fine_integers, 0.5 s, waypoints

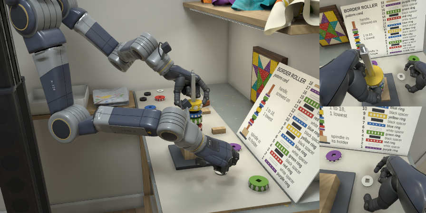R 536 -312 45, 12 45 -88, 97 -26 0, 39, tips 15 10 115, 15 83 116, 6 44 74, -10 40 66, -21 39 60. L 499 -189 188, 11 -43 -89, -97 -25 1, 38, tips 15 -11 116, 15 -82 116, 7 -45 63, -10 -43 56, -22 -42 51. Base. Camera 290 -1111 544, 10 93 -35, 99 -13 -5
53642,-31230,4474,-22127,-17009,-5486,3884,1510,964,11498,1524,8320,11552,647,4375,7399,-990,3988,6581,-2145,3884,5959,49942,-18945,18754,22189,-17194,5190,3772,1491,-1059,11625,1539,-8181,11594,669,-4481,6275,-1042,-4291,5553,-2205,-4180,5050,0,0,0

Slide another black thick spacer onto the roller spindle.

53635,-31206,4483,-22132,-17013,-5479,3887,1501,999,11493,1525,8322,11581,649,4370,7326,-997,4003,6569,-2122,3879,5963,48843,-8454,18529,22325,-17059,5354,3875,1492,-957,11525,1540,-8381,11594,669,-4325,7391,-1038,-4032,6299,-2129,-3991,5518,4,-5,-1
